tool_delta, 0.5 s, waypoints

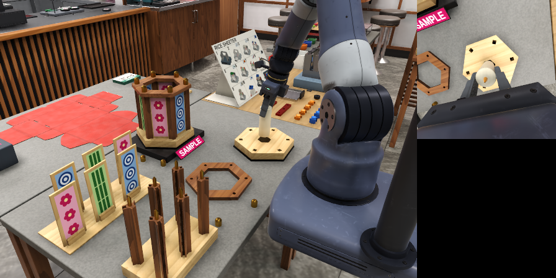R 196 482 1045, -18 98 11, 54 0 84, 39. Base. Camera 628, 0 49 87, 100 1 0

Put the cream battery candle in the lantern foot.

R497500510500500499461 B500500500
